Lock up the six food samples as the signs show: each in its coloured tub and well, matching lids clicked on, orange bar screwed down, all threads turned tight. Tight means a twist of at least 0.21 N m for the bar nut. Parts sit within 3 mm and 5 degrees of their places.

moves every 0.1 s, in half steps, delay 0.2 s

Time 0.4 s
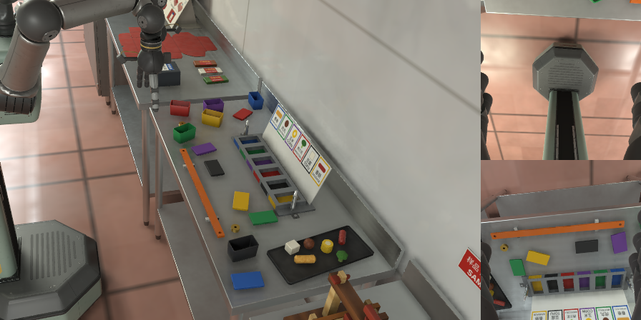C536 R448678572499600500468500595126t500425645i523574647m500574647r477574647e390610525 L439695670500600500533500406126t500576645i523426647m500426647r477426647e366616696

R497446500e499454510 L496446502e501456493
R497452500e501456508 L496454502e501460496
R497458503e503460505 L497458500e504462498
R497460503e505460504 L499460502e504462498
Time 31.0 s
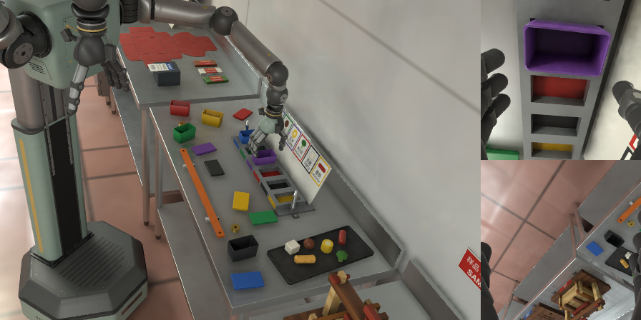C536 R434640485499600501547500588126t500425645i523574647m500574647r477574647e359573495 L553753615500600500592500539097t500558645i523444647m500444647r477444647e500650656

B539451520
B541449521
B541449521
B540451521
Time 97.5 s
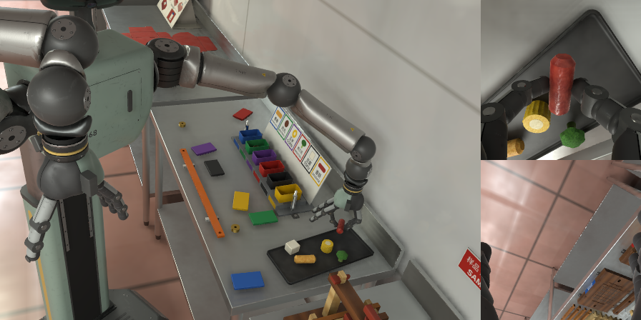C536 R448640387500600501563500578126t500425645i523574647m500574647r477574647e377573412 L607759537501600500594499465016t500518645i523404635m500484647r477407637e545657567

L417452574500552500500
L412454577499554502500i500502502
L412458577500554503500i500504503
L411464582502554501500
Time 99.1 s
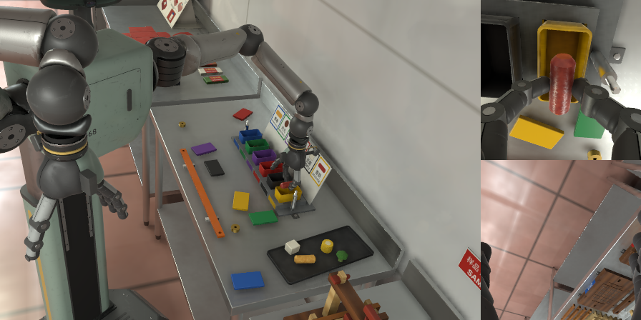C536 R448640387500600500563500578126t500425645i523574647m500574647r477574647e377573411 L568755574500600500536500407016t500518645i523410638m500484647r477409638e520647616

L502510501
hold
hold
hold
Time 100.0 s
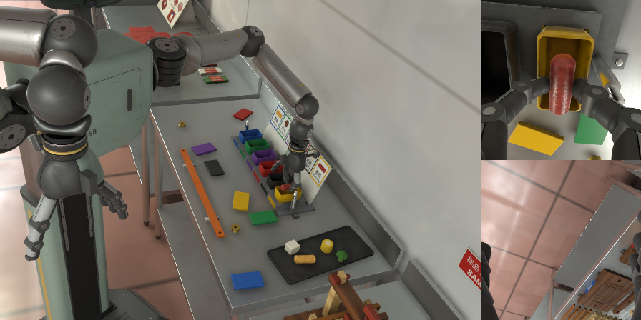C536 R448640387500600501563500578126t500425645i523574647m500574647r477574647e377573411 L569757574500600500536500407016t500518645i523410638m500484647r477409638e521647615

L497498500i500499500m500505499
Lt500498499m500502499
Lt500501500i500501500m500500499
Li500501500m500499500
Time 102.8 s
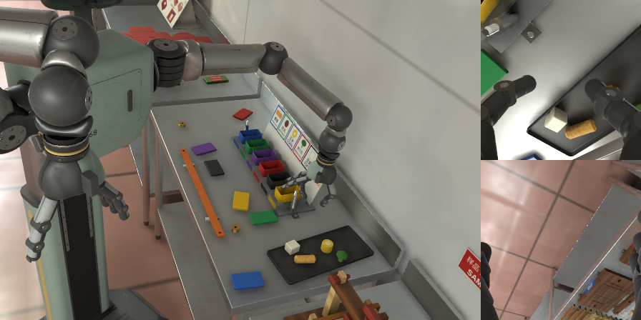C536 R448640387500600500563500578126t500425645i523574647m500574647r477574647e377573412 L588747542496600501595504468045t500532645i523397629m500469646r477398629e540651586

L549506413500436503500e531506379
L549506413502440501500e521516372
L545508418500450500500e511518368
L537508434500464500500e500516372
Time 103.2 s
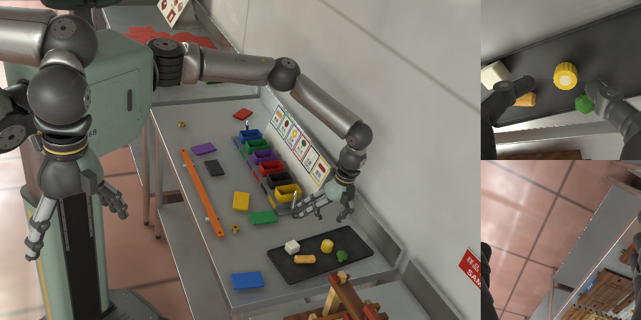C536 R448640387500600500563500578126t500425645i523574647m500574647r477574647e377573412 L599750523493600499598507516045t500532645i523397629m500469646r477398629e546652561

L531502448500474500500e489518376
L517498470498486499500e489516420
hold
hold
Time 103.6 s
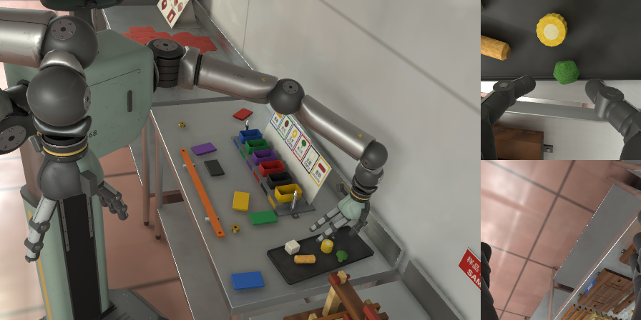C536 R448640387500600501563500578126t500425645i523574647m500574647r477574647e377573412 L606751511492600497593508536045t500532645i523397629m500469646r477398629e545655538

hold
hold
hold
hold
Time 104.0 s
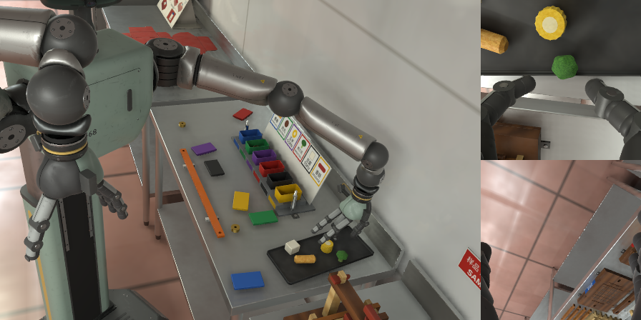C536 R448640387500600500563500578126t500425645i523574647m500574647r477574647e376573412 L606751512493600497593508536045t500532645i523397629m500469646r477398629e545655539

L492498504
hold
hold
hold
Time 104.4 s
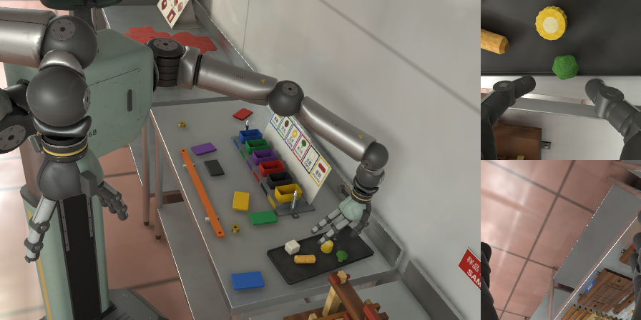C536 R448640387500600501563500578126t500425645i523574647m500574647r477574647e377573412 L606751512493600497593508536045t500532645i523397629m500469646r477398629e546655540

hold
L501518490
L505540478
L504550477
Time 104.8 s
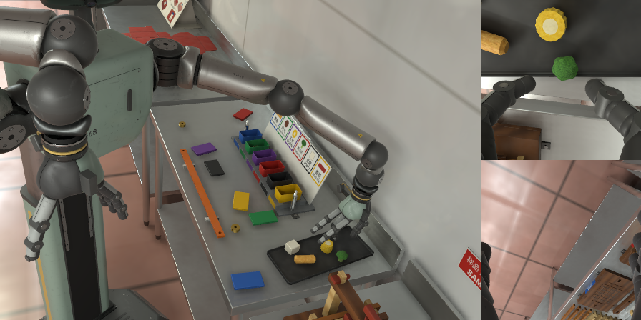C536 R448640387500600500563500578126t500425645i523574647m500574647r477574647e377573411 L606753511492600497593508536045t500532645i523397629m500469646r477398629e545657536

L502550486
L497548500
L496536505
L495520503500502500500
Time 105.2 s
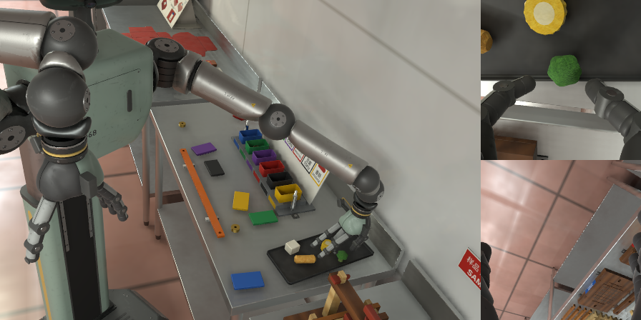C536 R448640386500600501563500578126t500425645i523574647m500574647r477574647e376573411 L608765508492600497593508536045t500532645i523397629m500469646r477398629e539668526

hold
hold
hold
hold
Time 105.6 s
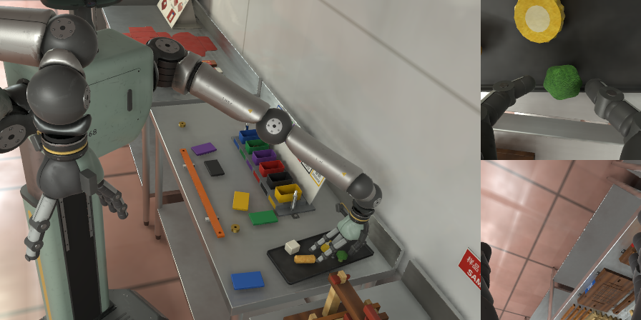C536 R448640387500600501563500578126t500425645i523574647m500574647r477574647e377573412 L608768508492600497593508535045t500532645i523397629m500469646r477398629e539670525

hold
hold
L496496505
hold
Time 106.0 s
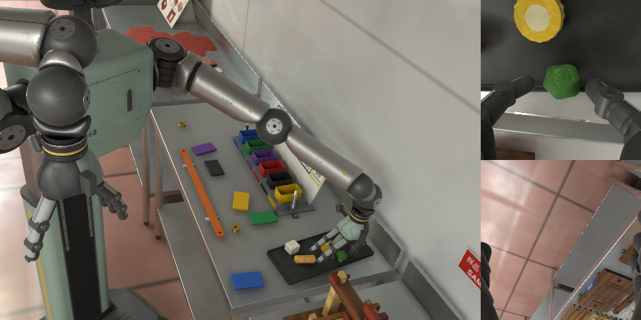C536 R448640387500600501563500578126t500425645i523574647m500574647r477574647e376573412 L608768508492600497593508535045t500532645i523397629m500469646r477398629e539670525

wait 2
Lt500496499m500503500
Lt500492499m500506500
Lt500489499m500509500
Lt500495500m500511500
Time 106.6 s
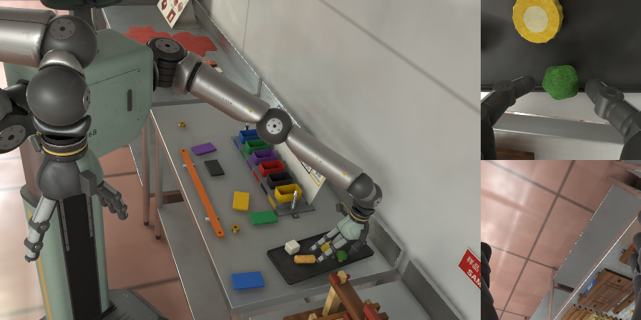C536 R448640387500600501563500578126t500425645i523574647m500574647r477574647e376573412 L608768508492600497593508535040t500529645i523397629m500471646r477398629e539670526

Lt500496500m500504500
Lt500499500
Lt500497499i500504503m500503499r500504503
Li500505505r500505504
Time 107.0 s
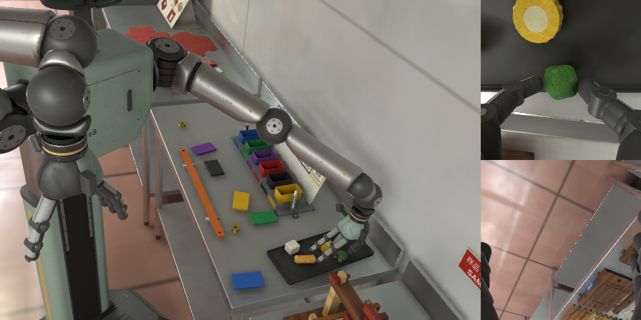C536 R448640387500600501563500578126t500425645i523574647m500574647r477574647e377573412 L608767508492600497593508535030t500525645i523397629m500477647r477398629e539670526

L491486508498498499500t500496499i500506505m500505499r500505504e509484511
L480462517i500506505r500504503e531442550
L467450527500502500500r500504503e542424596
L451454537502504501500r500504503e532440624
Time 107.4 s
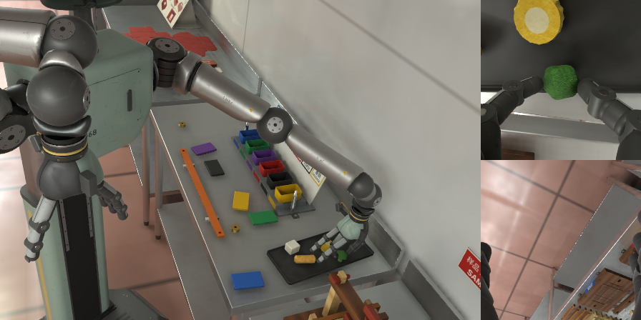C536 R448640387500600501563500578126t500425645i523574647m500574647r477574647e377573412 L607766509493600497593508536029t500524645i523403634m500477647r477402633e542664531

L441466545502504501500i500502501e511472624
L437472547500506500500r500503502e500486615
L424478556499508502500i500501501r500503502e492492619
L413480563500508503500i500502501r500503502
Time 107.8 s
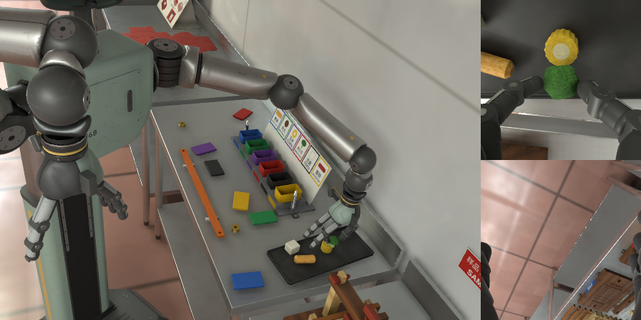C536 R448640387500600500563500578126t500425645i523574647m500574647r477574647e376573412 L595756519493600498594507533029t500524645i523407637m500477647r477406636e546654560

L408480569502510501500
L407480573500510500500i500501500
L413482579499510502500i500501500
L420486587500512503500
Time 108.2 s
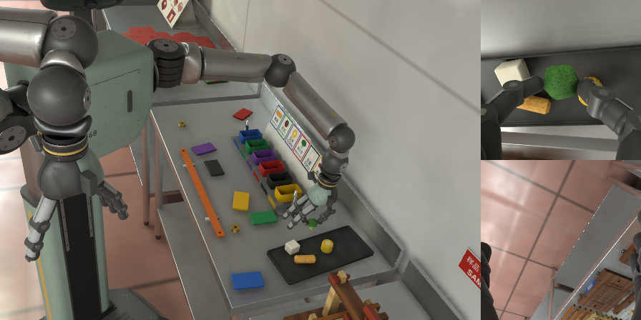C536 R448640387500600501563500578126t500425645i523574647m500574647r477574647e377573412 L579753532493600498596507527029t500524645i523409638m500477647r477409637e540651587

L432488594500512503500
L442490603499512502500
L460492607500510500500
L472494615502510501500
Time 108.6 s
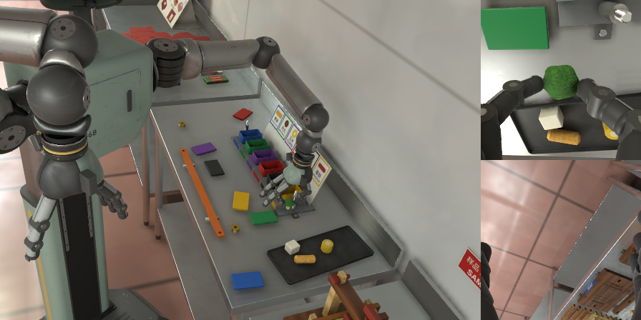C536 R448640387500600501563500578126t500425645i523574647m500574647r477574647e377573412 L562750554493600498598507517029t500524645i523410638m500477647r477409638e527649608

L483496614502510501500
L489498616500510500500
L490498617500510500500
L490498614502508501500
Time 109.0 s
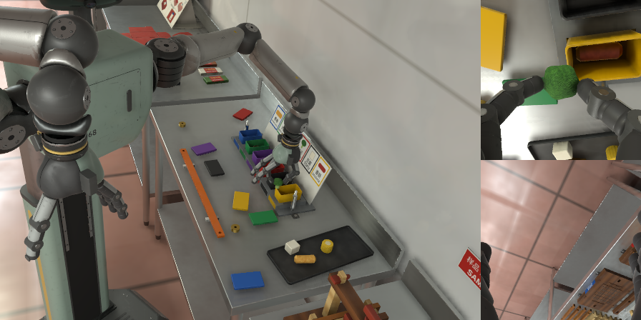C536 R448640387500600501563500578126t500425645i523574647m500574647r477574647e377573412 L558749579493600499599507510029t500524645i523410638m500477647r477409638e513645622

L492500603500506500500
Re503498500 L492502590500504500500e466496521
L495506569501504498500
L495508543
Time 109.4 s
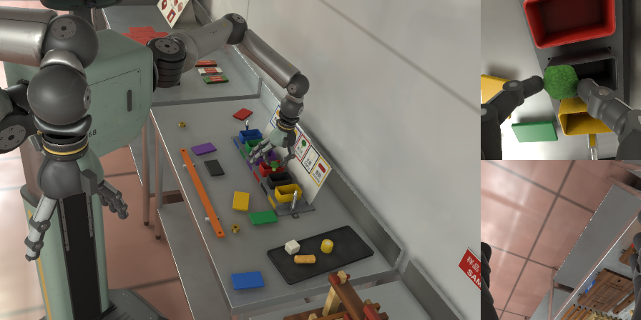C536 R448640387500600501563500578126t500425645i523574647m500574647r477574647e377573412 L556750600492600499600508505029t500524645i523410638m500477647r477409638e503643628

L495506522
hold
hold
hold
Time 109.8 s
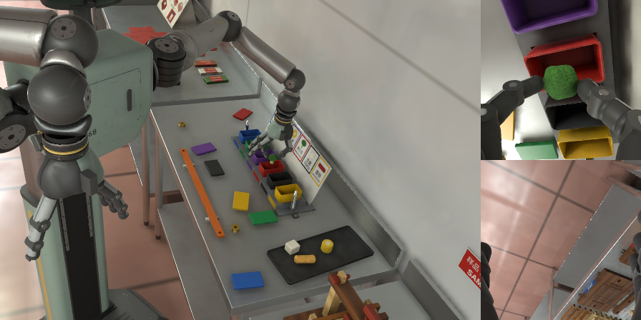C536 R448640387500600501563500578126t500425645i523574647m500574647r477574647e377573412 L556751609492600500600508504029t500524645i523410638m500477647r477409638e502642629

hold
hold
L498498496
L500498494
hold
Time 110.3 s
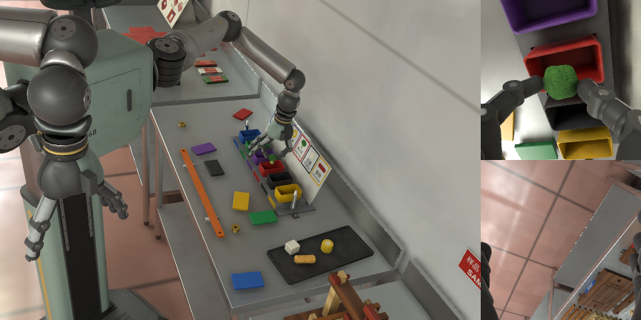C536 R448640387500600501563500578126t500425645i523574647m500574647r477574647e377573412 L556751608492600500600508504029t500524645i523410638m500477647r477409638e502642629

hold
hold
L499522502
L500546500
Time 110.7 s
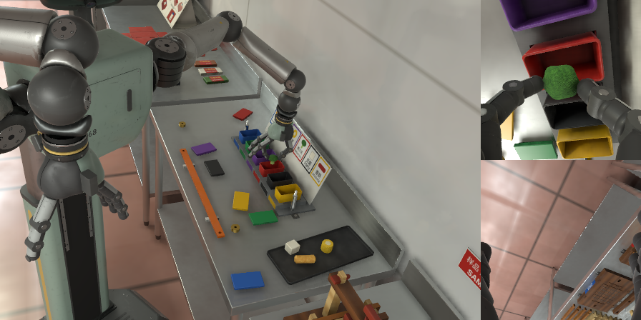C536 R448640387500600501563500578126t500425645i523574647m500574647r477574647e377573412 L556752608493600500600507504029t500524645i523410638m500477647r477409638e502642629

L500550500
L500538500
L498520499
hold
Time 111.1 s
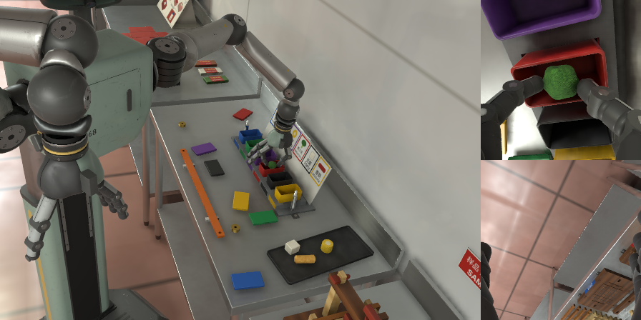C536 R448640387500600501563500578126t500425645i523574647m500574647r477574647e377573412 L557761608492600500600508504029t500524645i523410638m500477647r477409638e507644626

hold
hold
Lt500498500m500504499
Lt500499500m500501500
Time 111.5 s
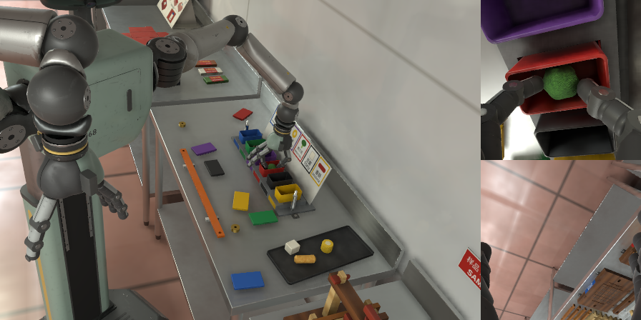C536 R448640387500600501563500578126t500425645i523574647m500574647r477574647e377573412 L556762608492600500600508504029t500524645i523410638m500477647r477409638e507644626

Lt500501500m500499500
hold
Lt500501500m500499500
Lt500501500m500499500
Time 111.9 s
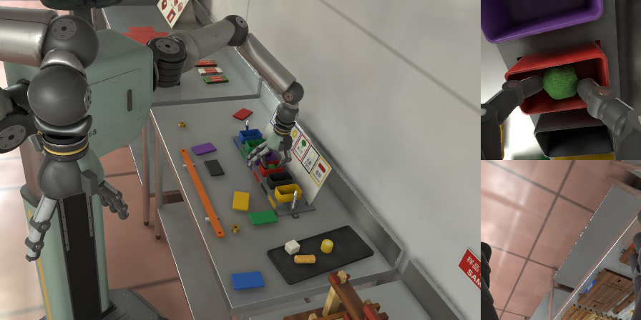C536 R448640387500600501563500578126t500425645i523574647m500574647r477574647e377573412 L557762608492600500600508504031t500525645i523410638m500476647r477409638e507644626

Lt500502500m500498500
Li500498499r500499499
L497498500t500502500i500494496r500494496
Li500494496
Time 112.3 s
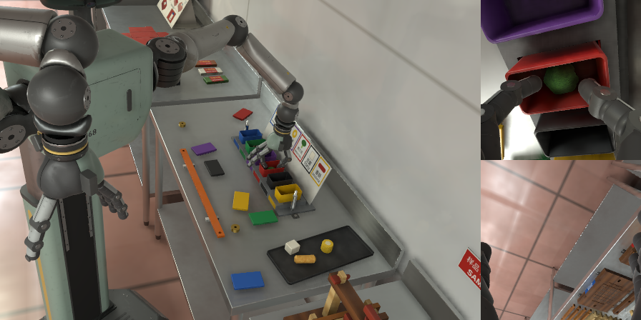C536 R448640387500600501563500578126t500425645i523574647m500574647r477574647e377573412 L556762608492600500600508504034t500526645i523410638m500474647r477409638e507644626

hold
hold
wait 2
L484482491500494497500
L467470483500484497500t500501500m500499500
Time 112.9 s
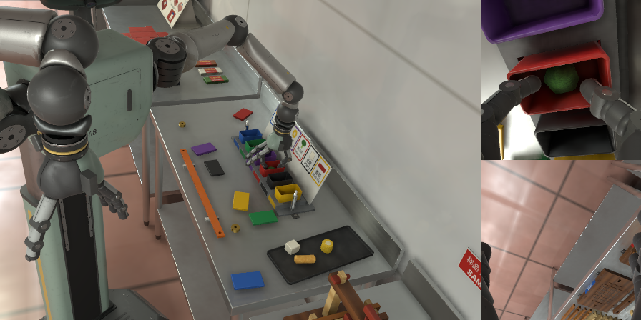C536 R448640387500600501563500578126t500425645i523574647m500574647r477574647e377573412 L556762608492600500600508504036t500527645i523404634m500474647r477403634e507644626

L448474475501470493500t500505500i500498498m500495500r500498498e449492530
L438486469501460490500t500508500i500496497m500491500r500496497e443498528
L439492470501464493500t500511500i500495496m500488500r500495496
L451496477501474496500t500509500
